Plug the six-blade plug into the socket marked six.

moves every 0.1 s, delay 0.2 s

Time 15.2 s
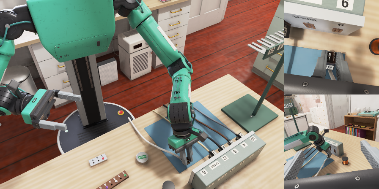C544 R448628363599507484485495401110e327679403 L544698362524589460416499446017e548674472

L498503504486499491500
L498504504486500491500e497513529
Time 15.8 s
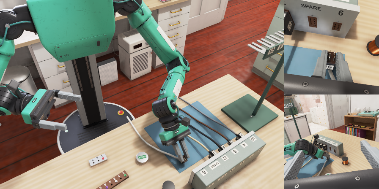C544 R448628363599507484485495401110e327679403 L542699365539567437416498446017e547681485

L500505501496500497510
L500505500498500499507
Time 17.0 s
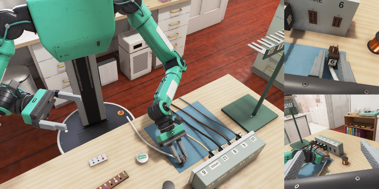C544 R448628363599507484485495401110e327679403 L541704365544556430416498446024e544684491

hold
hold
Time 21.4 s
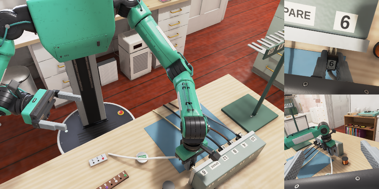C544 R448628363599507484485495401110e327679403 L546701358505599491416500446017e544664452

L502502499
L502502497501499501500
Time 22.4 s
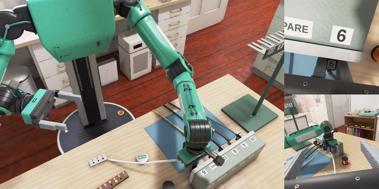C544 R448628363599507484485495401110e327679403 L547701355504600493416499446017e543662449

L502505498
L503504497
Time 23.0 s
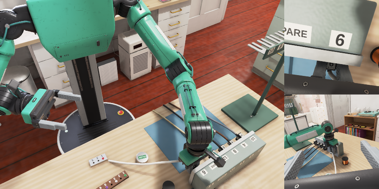C544 R448628363599506484485495401110e327679403 L548701354503600494416499446017e542661447

L505503495
L506503493
L507502492
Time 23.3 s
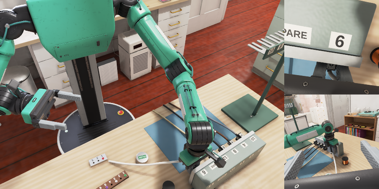C544 R448628363599506484485495401110e327679403 L548701354503600494416499446017e542660447

L507502491
L507502491
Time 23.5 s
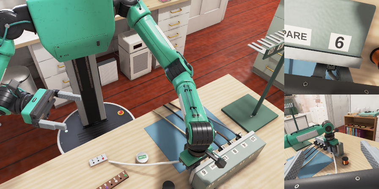C544 R448628363599506484485495401110e327679403 L548701353503600494416499446017e542660446

L507502492
hold
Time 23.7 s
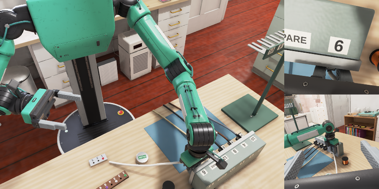C544 R448628363599506484485495401110e327679402 L548701353503600494416499446018e541659445

hold
L505502495
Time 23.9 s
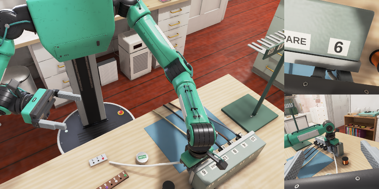C544 R448628363599506484485495401110e327679402 L548701353503600494416499446018e541659445

L503502498
L502502499
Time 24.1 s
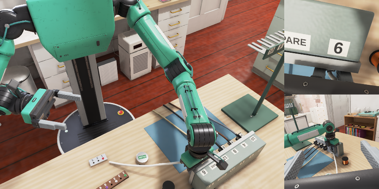C544 R448628363599506484485495401110e327679402 L548701352503600494416499446018e541659445

L501502501
hold
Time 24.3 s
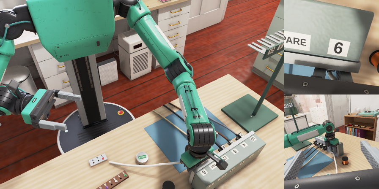C544 R448629363599507484485495401110e327679402 L549701352503600494416499446017e542659446

R501501500
hold
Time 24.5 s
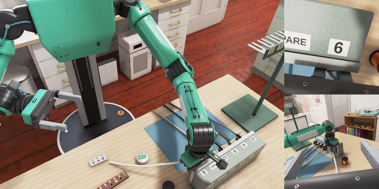C544 R448629362599507484485495401110e327679402 L549701352503600493416499446017e542660446

hold
L501502501500500500519
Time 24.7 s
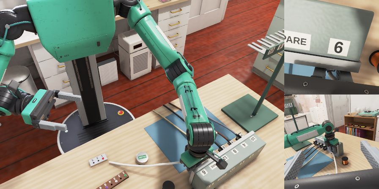C544 R448629363599507484485495401110e327679403 L549701352504600493416499446017e542660446

hold
hold
L501502499
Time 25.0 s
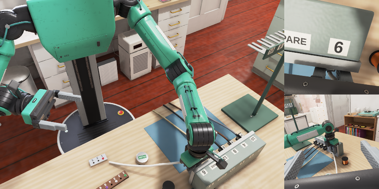C544 R448628363599507484485495401110e327679403 L548701353504600493416499445029e542660447

hold
hold
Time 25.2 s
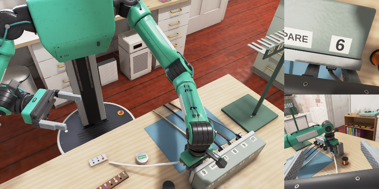C544 R448628363599506484485495401110e327679403 L548701353504600493416499445036e542660447

hold
hold
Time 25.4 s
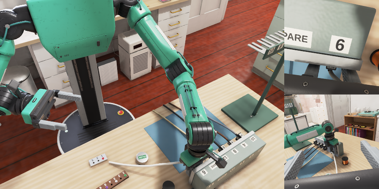C544 R448628363599507484485495401110e327679403 L548701353504600493416499446036e542660447

L501497499
L501489500
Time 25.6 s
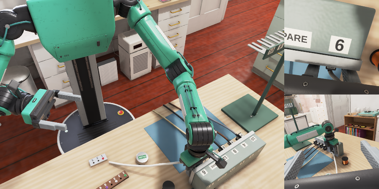C544 R448628363599507484485495401110e327679403 L548701353504600493416499446036e542660447

L501481501
L500475501
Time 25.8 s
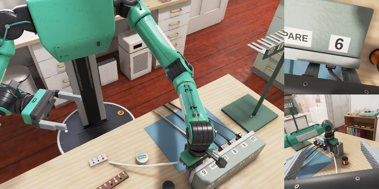C544 R448628363599507484485495401110e327679403 L548699353504600493416499446036e543659447

L498472502497500498500e507500507
L497470504493500495500
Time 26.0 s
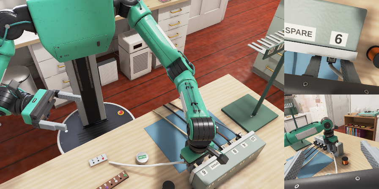C544 R448628363599506484485495401110e327679403 L548693354504600493416499446036e544658447

L497471506490500494500
L497473506488500493500
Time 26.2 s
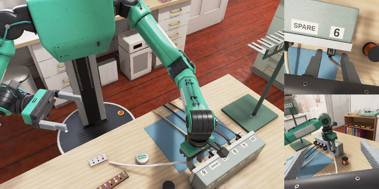C544 R448629363599506484485495401110e327679403 L547687354506599489416499446036e544658447

L497476505488500492500
L497481504490500493500
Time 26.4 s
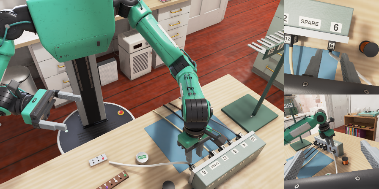C544 R448628363599506484485495401110e327679403 L546678356513597478416499446036e548660453

L498486503493500495500
L499491502495500497500
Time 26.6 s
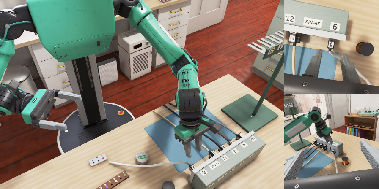C544 R448628363599506484485495401110e327679403 L545673358519593470416499446036e550661456

L501495501497500498500
hold
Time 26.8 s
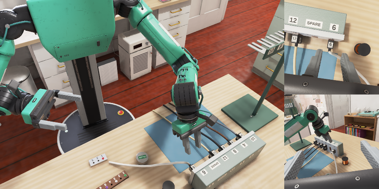C544 R448628363599506484485495401110e327679403 L545671358521592466416499446036e551661457

hold
hold
